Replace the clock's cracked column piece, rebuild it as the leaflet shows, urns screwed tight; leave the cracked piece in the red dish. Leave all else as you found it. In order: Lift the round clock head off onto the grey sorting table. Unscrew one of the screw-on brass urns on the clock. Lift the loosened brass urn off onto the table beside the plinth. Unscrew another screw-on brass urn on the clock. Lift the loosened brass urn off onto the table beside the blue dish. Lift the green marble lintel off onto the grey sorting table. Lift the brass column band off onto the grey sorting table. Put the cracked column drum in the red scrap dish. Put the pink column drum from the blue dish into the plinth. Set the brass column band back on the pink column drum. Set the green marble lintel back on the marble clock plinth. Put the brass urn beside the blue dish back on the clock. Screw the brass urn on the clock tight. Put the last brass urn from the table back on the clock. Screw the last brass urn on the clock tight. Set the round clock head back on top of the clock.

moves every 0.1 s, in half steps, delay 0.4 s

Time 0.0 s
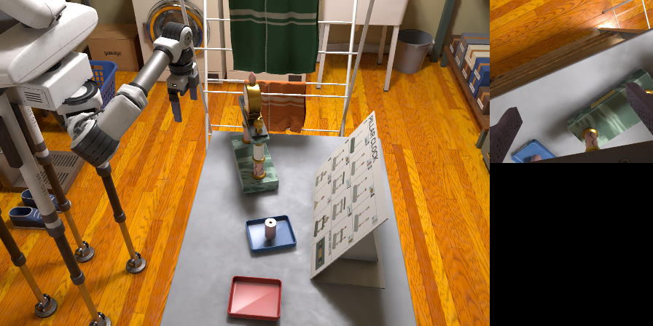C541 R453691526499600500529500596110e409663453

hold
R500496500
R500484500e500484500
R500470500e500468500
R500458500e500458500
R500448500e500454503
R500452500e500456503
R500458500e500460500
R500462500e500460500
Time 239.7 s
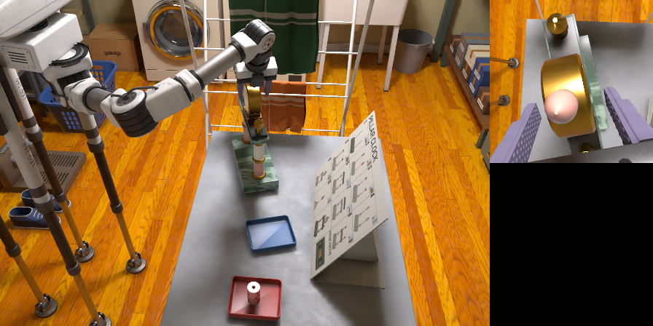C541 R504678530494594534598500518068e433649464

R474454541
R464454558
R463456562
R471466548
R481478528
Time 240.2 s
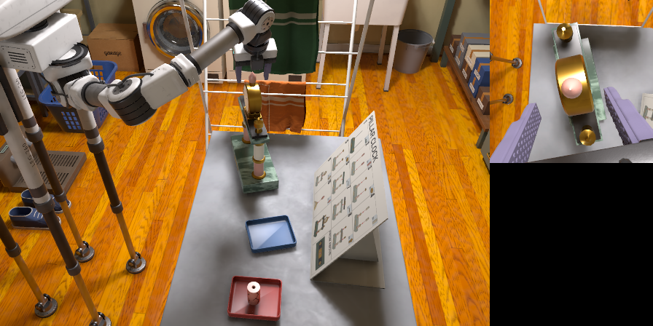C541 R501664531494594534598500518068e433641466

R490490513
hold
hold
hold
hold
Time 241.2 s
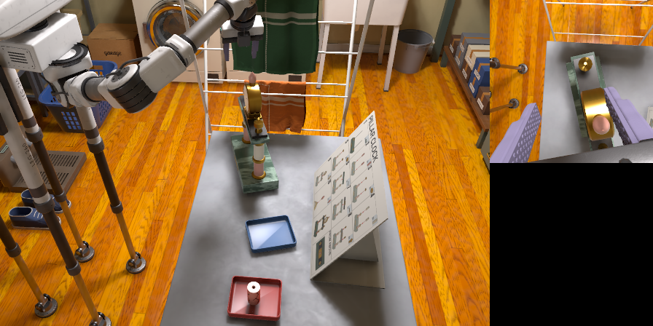C541 R494657542493594534598501518068e433636469

hold
hold
hold
hold
hold
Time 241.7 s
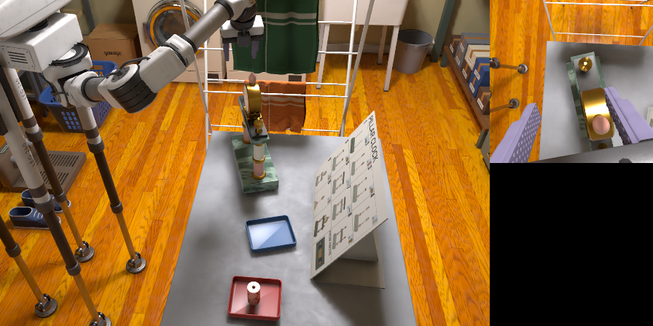C541 R494657542493594534598501518068e433636469

done
